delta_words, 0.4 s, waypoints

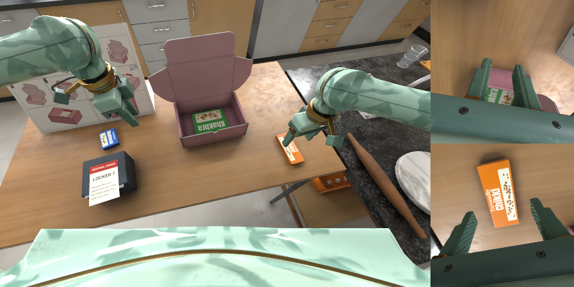R 262 458 276, -1 100 1, -96 -1 -29, 74. L -230 376 300, 11 99 3, -26 0 97, 30. Base. Head 0 60. Camera 1336, 0 87 50, 100 0 0

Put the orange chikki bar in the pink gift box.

R down 21 away 4 tipaway 0 L left 10 up 2 near 4 tipaway 0 B500500500 E499500
